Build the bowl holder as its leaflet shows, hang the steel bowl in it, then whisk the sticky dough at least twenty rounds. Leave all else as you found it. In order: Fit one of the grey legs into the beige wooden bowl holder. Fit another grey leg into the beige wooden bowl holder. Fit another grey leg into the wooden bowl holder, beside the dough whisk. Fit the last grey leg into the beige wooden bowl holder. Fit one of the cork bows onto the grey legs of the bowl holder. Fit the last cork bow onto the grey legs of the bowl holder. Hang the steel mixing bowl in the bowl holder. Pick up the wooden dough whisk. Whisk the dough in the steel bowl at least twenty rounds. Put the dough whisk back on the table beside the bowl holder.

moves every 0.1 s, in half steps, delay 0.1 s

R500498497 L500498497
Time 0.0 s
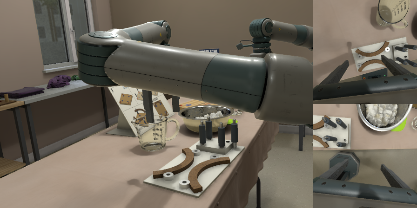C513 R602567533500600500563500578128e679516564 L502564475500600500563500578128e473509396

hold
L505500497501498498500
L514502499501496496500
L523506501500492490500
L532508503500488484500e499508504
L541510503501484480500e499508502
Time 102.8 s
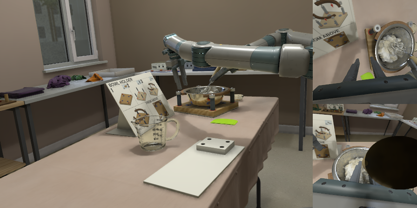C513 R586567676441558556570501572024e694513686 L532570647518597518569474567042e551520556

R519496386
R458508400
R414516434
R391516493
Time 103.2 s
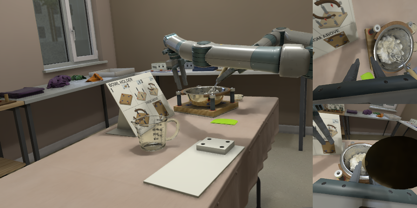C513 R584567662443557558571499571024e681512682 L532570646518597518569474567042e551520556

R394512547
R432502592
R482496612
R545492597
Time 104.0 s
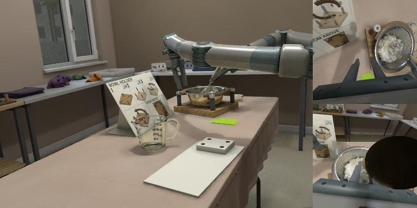C513 R586567676441558556570501572024e694513686 L532570647518597518569474567042e551520556

R522496386
R458506400
R414516434
R390516492
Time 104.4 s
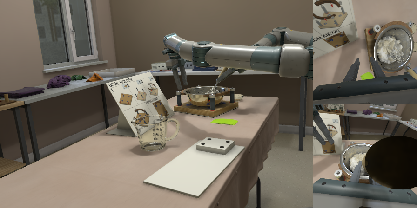C513 R585567662443558558571499571024e681512682 L532570646518597518569474567042e551520556

R392514546
R432504592
R482496612
R543492598
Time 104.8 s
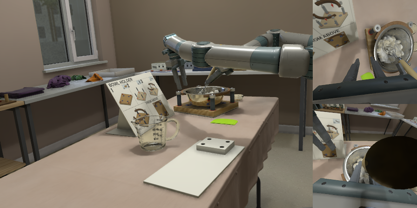C513 R571569672443559557570500571024e679514681 L532570646518597518569474567042e551520556

R590490564e605496540
R612488502
R610484448
R572488404
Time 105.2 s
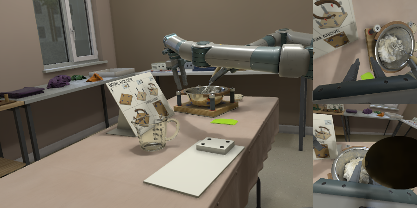C513 R586567677441558556570501572024e694513686 L532570647518597518569474567042e551520556

R522496386
R458504400
R413512433
R390516492
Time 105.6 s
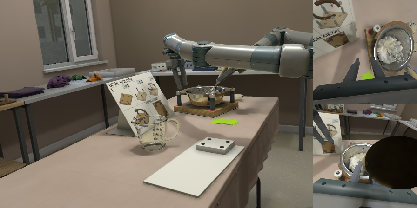C513 R584567662443558558571499571024e681512682 L532570646518597518569474567042e551520556

R393514544
R432506592
R482496612
R543492598
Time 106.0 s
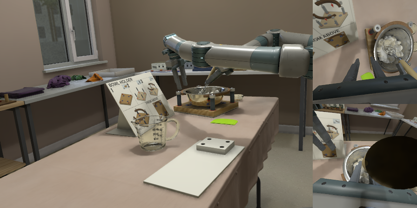C513 R571569672443559557570500571024e679514681 L532570646518597518569474567042e551520556

R591490562
R612488502e588488529
R610486448
R570488402
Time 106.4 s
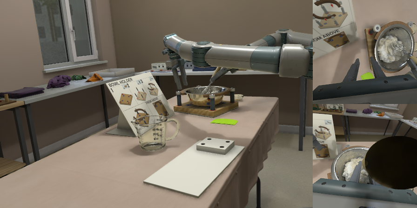C513 R586567677441557556570501572024e694513686 L532570647518597518569474567042e551520556

R522496386
R458502400
R413510436
R390514492
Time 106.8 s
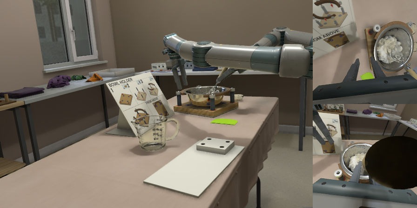C513 R585567662443558558571499571024e681511682 L532570646518597518569474567042e551520556

R392514546
R432508592
R475500609
R503494588
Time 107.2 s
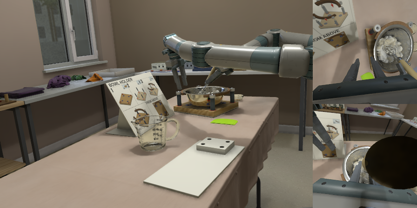C513 R571569672443560557570500571024e679514681 L532570646518597518569474567042e551520556

R509492552
hold
hold
hold
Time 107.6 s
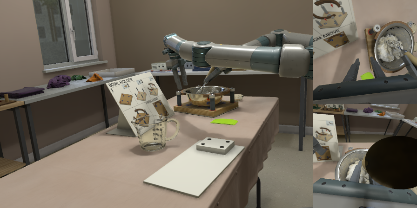C513 R572569678442559556570501571024e683514683 L532570646518597518569474567042e551520556

hold
R503498500
hold
R504500501
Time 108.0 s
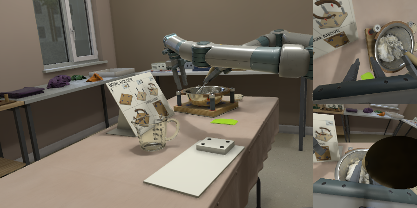C513 R572569678442559557570500571024e683514683 L532570646518597518569474567042e551520556

hold
hold
hold
hold
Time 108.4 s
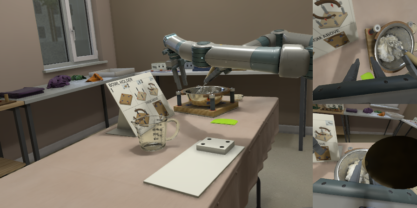C513 R572569679442559557570500571024e683515683 L532570646518597518569474567042e551520556

R543496507
R583494509
R612486484e581484525
R611482444
